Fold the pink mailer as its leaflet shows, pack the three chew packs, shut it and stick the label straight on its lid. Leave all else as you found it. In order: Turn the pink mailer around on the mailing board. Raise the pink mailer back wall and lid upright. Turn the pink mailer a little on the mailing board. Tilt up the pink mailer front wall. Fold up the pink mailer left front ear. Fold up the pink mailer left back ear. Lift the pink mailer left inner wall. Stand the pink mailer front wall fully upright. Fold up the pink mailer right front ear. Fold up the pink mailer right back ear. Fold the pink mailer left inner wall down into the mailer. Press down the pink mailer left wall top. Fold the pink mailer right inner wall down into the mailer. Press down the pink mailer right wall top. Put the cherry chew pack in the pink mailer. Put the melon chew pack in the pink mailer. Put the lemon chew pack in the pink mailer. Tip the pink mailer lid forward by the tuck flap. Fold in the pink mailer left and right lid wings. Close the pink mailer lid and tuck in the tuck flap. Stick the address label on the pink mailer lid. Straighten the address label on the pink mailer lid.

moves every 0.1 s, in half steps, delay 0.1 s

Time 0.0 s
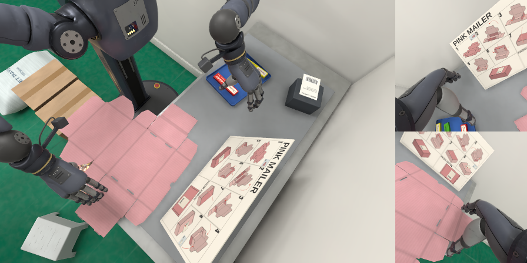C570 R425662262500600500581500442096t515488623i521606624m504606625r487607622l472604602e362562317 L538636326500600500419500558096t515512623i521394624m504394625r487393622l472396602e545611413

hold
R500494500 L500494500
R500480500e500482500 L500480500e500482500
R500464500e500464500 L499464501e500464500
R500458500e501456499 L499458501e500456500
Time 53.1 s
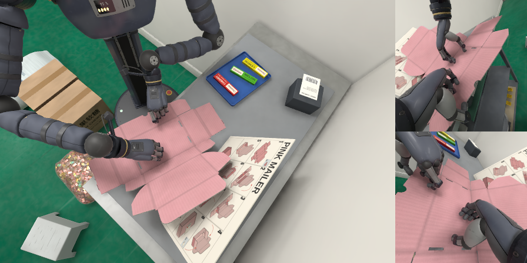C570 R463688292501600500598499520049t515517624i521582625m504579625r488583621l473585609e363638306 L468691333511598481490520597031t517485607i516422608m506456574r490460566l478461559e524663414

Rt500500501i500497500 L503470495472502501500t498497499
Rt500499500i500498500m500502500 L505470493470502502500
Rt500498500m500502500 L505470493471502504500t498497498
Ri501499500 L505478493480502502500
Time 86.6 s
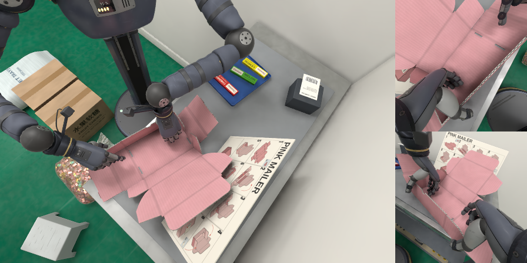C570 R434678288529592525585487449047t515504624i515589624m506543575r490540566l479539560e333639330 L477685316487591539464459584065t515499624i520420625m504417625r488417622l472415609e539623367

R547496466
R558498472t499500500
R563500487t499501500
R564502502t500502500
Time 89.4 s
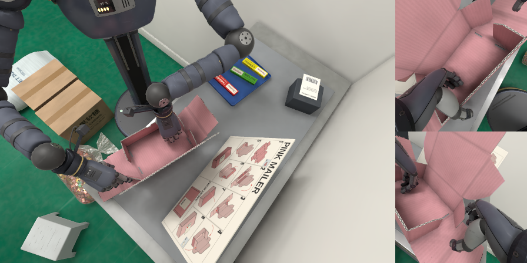C570 R444679272521597512588486455047t515504623i514589624m506543575r490540566l479539560e346642319 L477685316487591539464459584065t515499624i520420625m504416625r488417622l472415609e539623367

R538504522487466498500
R543510515489466496500
R546514507489468496500
R547520499489468499500
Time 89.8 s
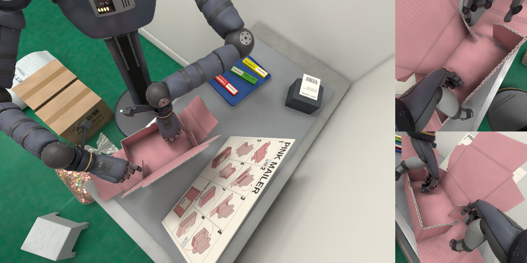C570 R452680277521597508596481480046t515504623i516588624m506543575r490540566l479539560e353644317 L477685316487591539464459584065t515499624i520420625m504416625r488417622l472415609e539623367

R547526490490472498500i500501500
R546534483493480498500i500502500
R514518482496484501500
R460482488496484504500i499502500
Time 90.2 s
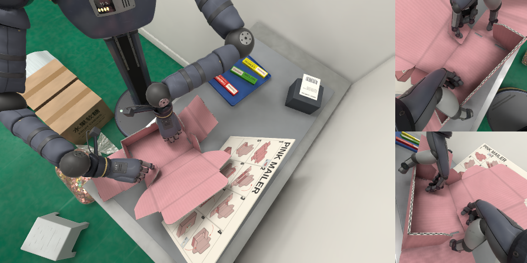C570 R461686275521598506598479499047t515504623i516588624m506543575r490540566l479539560e362646314 L477685316487591539465459584065t515499624i520420625m504417625r488417622l472415609e539623367

R416462481494482502500
R400468466496482504500i499501500
R398482457496482504500i499500500
R398490454497482505500i500499500
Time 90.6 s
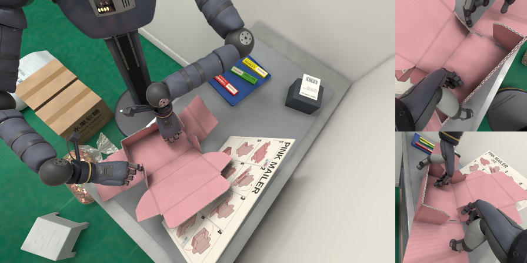C570 R443679270517598504598482512048t515504623i515590624m506543575r490540566l479539560e352639313 L477685316487591539464459584065t515499624i520420625m504416625r488417622l472415609e539623367

R414490464507490502500i500499500
R448484471523508496500
R477484480539522492500
R497484484547528490500
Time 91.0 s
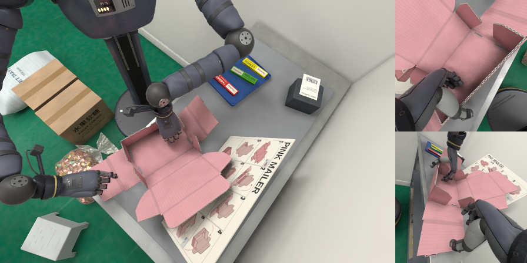C570 R428676263519597513597480512047t515504623i515589624m506543575r490540566l479539560e349636312 L477685316487591539464459584065t515499624i520420625m504416625r488417622l472415609e539623367

R511486485550532490500
R519490486550532490500
R526496487550532490500
R530502489550532490500
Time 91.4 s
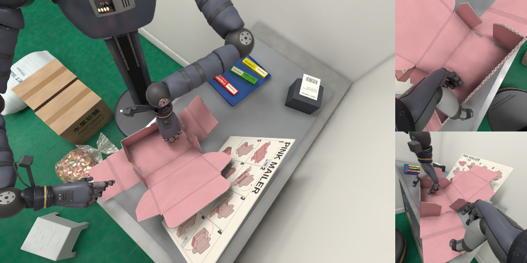C570 R431672262532585542595474481047t515504623i515589624m506543575r490540566l479539560e354638311 L477685316487591539464459584065t515499624i520420625m504416625r488417622l472415609e539623367

R535506491549534489500
R534508494549534489500
R534508494549532489500
R536506492549532489500
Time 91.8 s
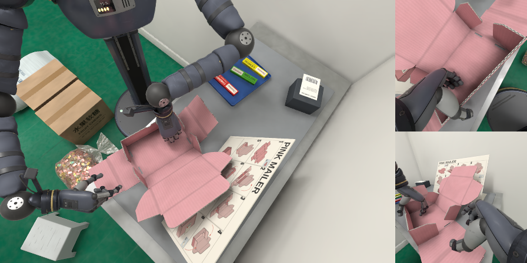C570 R438672261549566558586478453047t515504623i515589624m506543575r490540566l479539560e357642312 L477685316487591539464459584065t515499624i520420625m504416625r488417622l472415609e539623367

R536504492550532490500
R536502492550532490500
R539502492549532489500e503520519
R539502492549534489500
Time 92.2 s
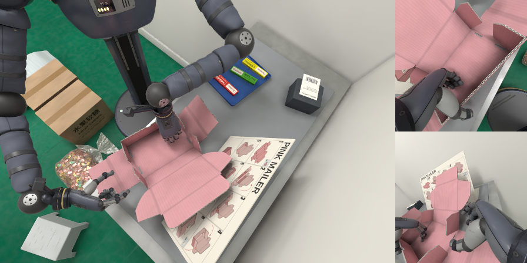C570 R447671260569535563568497427047t515504623i515589624m506543575r490540566l479539560e360647316 L477685316487591539464459584065t515499624i520420625m504416625r488417622l472415609e539623367

R530502492539526492500
R514500495520512496500
hold
R500502497
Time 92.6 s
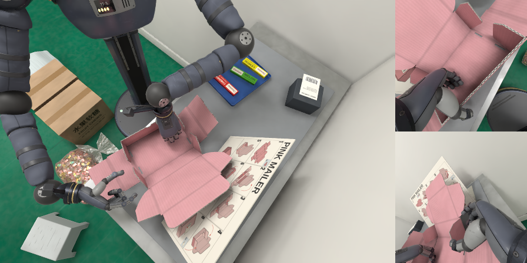C570 R452670259580517558557511419047t515504623i515589624m506543575r490540566l479539560e360650319 L477685316487591539465459584065t515499624i520420625m504416625r488417622l472415609e539623367

hold
R512502508
R529500527
R541500541
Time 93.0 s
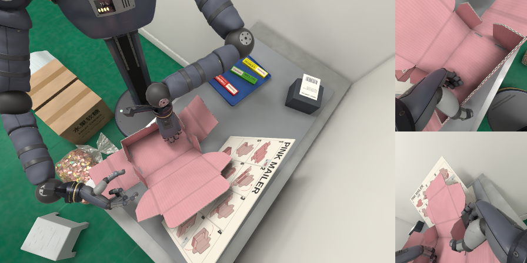C570 R455670262580517558557511419047t515504623i515589624m506543575r490540566l479539560e360650320 L477685316487591539464459584065t515499624i520420625m504416625r488417622l472415609e539623367

R544502544
R532504536
R508510527
R490510522
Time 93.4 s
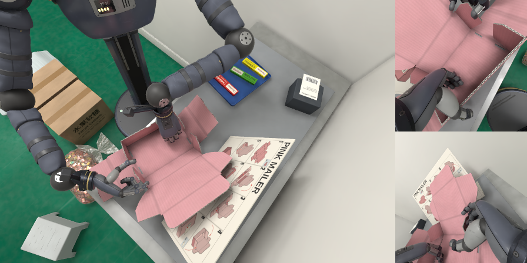C570 R461671270580517558557511419047t515504623i515589624m506543575r490540566l479539560e359653323 L477685316487591539465459584065t515499624i520420625m504416625r488417622l472415609e539623367

R480504526
R477498528e461494519
R477500531500500500500
R478504533
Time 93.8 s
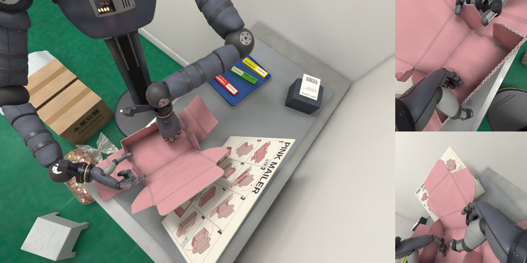C570 R456671277580518558557511418047t515504623i515590624m506543575r490540566l479539560e351652328 L477685316487591539464459584065t515499624i520420625m504416625r488417622l472415609e539623367

R478510533
R480512529500500500500
R485514519499500499500
R492514509495500497500
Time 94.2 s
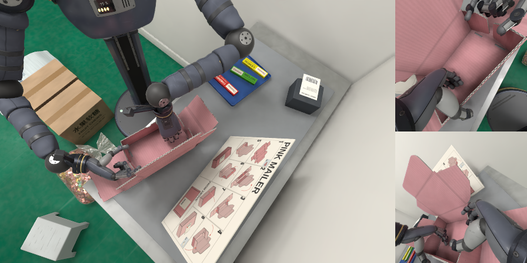C570 R452672283580518557557509418047t515504623i516590624m506543575r490540566l479539560e346653333 L477685316487591539464459584065t515499624i520420625m504416625r488417622l472415609e539623367

R497514503493500495500
R500514497492500494500
R502514496492500494500
R501512499496500496500t498500500i498499500
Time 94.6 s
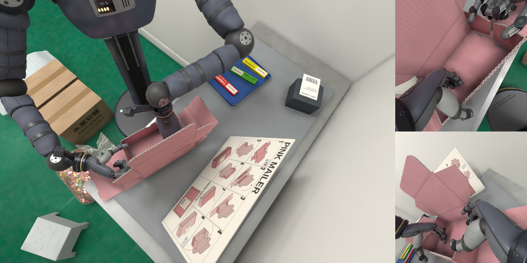C570 R451674284581518556557501418047t518504623i516589624m506543575r490540566l479539560e348655336 L477685316487591539464459584065t515499624i520420625m504416625r488417622l472415609e539623367

R501510499499500499500t497500500
Rt496500500
Rt495500500i498500500
Rt494500500
L496502514t500494500i501495500m500496500
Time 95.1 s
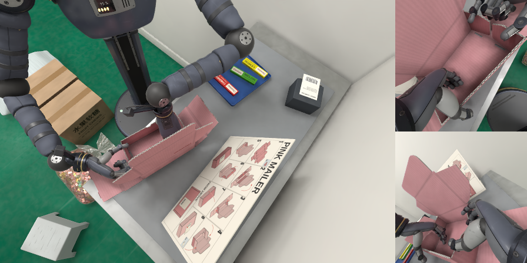C570 R451674284581518556557500418047t519504623i515589624m506543575r490540566l479539560e348656337 L477685316487591539464459584065t515499624i520420625m504416625r488417622l472415609e539623367

R502510496t493500500 L492462518t500487500i500499500m500498500
L493424514506502500500t501477499i500509499m500506499
Ri498500499 L498402507501506501500t501479498i500512499m500508499
Rt493500499 L501426504499508501500t500502500i500498500m500503500
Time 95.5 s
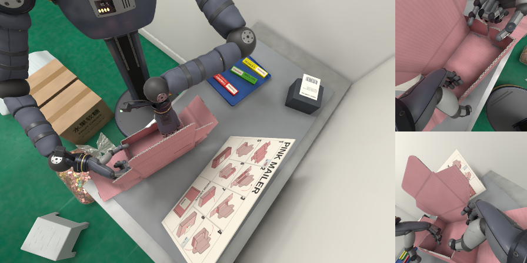C570 R452674283581518556557500418047t518504624i515588624m506543575r490540566l479539560e348656336 L476674319488590542465457583047t515482624i521422625m504417625r488417622l472415609e541618366

Rt492500499i497501499 L501466499500506500500
Lt499512501
Ri498502500
Rt493499499
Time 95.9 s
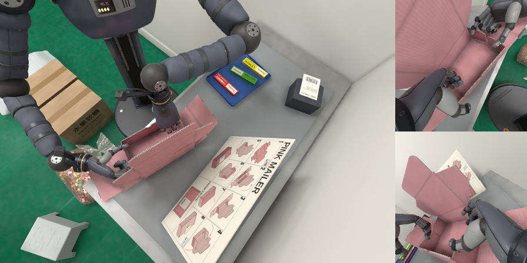C570 R452674283581518556557500418046t517504623i515588624m506543575r490540566l479539560e348656336 L476667320489590542468457584054t515487624i521418625m504418625r488417622l472415609e541616366

R501500499t494499499 L501500499
hold
R501504499t496499500i499501500
R500506500
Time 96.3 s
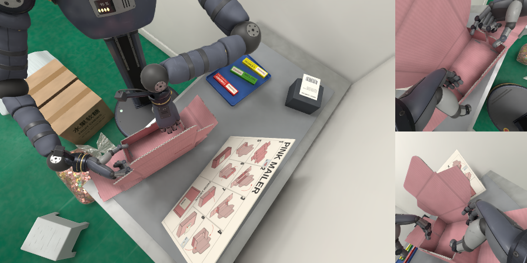C570 R452673283581518556557500418048t515503623i514590624m506543575r490540566l479539560e348656336 L476667319489590542468457584055t515488624i521418625m504418625r488417622l472415609e541616366

hold
R500508500t496500500 L500502500
R500514500 L499502501499500499500
R499518501500498497500t495501500i500499500 L500498503496504498500
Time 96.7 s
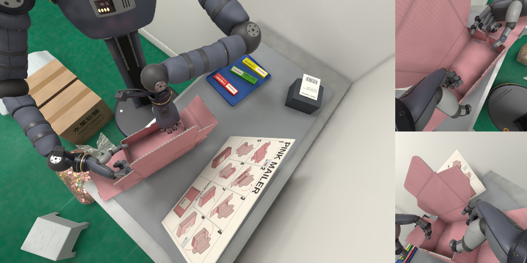C570 R451673283581518556557500418049t516503623i514590624m506543575r490540566l479539560e348656336 L476667320489590542468457584055t515488624i521418625m504418625r488417622l472415609e541616366

Rt496501500 L506482500489522499500
R500516503500500500500t496501500 L516468497483540502500
R501514501t496500500 L524464494480548502500
Rt496499500 L530466492479548500500
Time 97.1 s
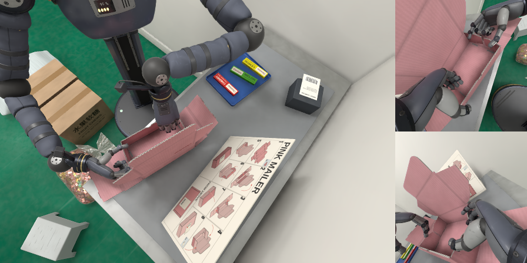C570 R451674283581517556557499418046t520505623i516589624m506543575r490540566l479539560e349656337 L478662319496594535486465593055t515488624i521418625m504418625r488417622l472415609e547612370

L532470491479546500500
Rt496498500 L532470491480546502500
Ri497501499 L533472492480548502500
L530476492482542500500
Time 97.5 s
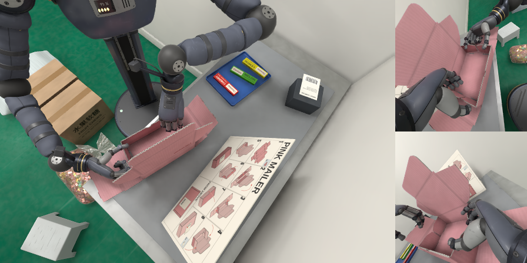C570 R451674283581517556557499418046t521505624i516589624m506543575r490540566l479539560e349657337 L485656317506598519520480596055t515488624i521418625m504418625r488417622l472415609e555609380

Rt496498500 L519488494489524499500
hold
Rt496498500 L500502497
Rt495498500i497501500
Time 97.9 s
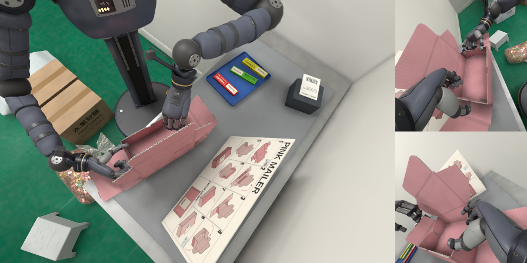C570 R451674284581517556557499418047t521504624i516589624m506543575r490540566l479539560e349657337 L489653316508599511534487593055t515488624i521418625m504418625r488417622l472415609e557608383

hold
Ri496501500
hold
Ri496501499 L500502500
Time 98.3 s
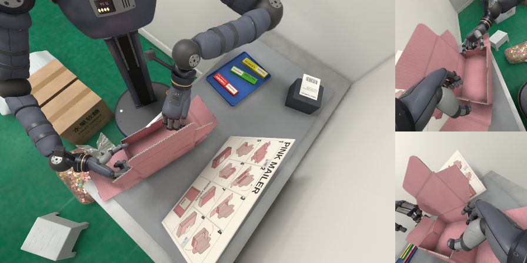C570 R451674284581517556557498418049t521503624i515589624m506543575r490540566l479539560e349657337 L489653316508599511534487593055t515488624i521418625m504418625r488417622l472415609e557608383

hold
hold
L501500499501500501500
Le497514503
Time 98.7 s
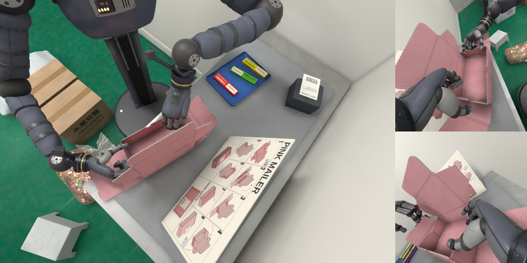C570 R451674284581517556557498418048t521503624i515589624m506543575r490540566l479539560e349657337 L488653317508599511534487593055t515488624i521418625m504418625r488417622l472415609e557608383

Le491542505
Rt496500499 L500502497e480568504
Le473576505
Ri497502500 Le467576505
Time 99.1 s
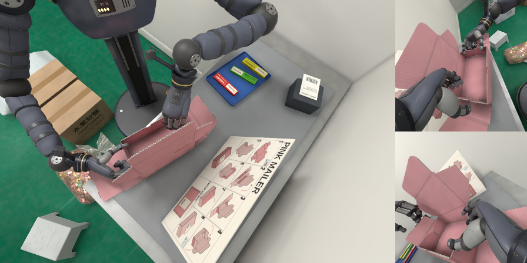C570 R451674284581517556557498418048t521503624i515589624m506543575r490540566l479539560e349657337 L488653317508599512534487593055t515488624i521418625m504418625r488417622l472415609e555616384

Rt494499500 Le463574503
Le459572502
Ri497502499 Le453570501
Le446568502
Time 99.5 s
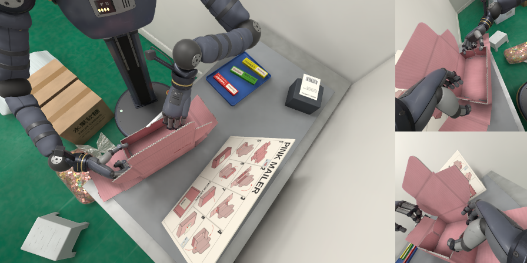C570 R451674284581517556557498418048t521503623i515589624m506543575r490540566l479539560e349657337 L489653317507599511534487593055t515488624i521418625m504418625r488417622l472415609e545636385

Le448558501
hold
Rt494500500
hold
